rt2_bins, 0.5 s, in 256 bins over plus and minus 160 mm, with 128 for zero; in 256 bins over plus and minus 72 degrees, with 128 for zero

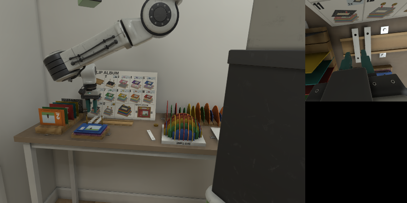R 831 116 46, 7 -5 -100, -49 -87 1, 26. Base. Camera -217 330 372, 84 -49 -25, -49 -87 4

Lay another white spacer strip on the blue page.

0 129 126 113 132 134 122 185 128 128 128
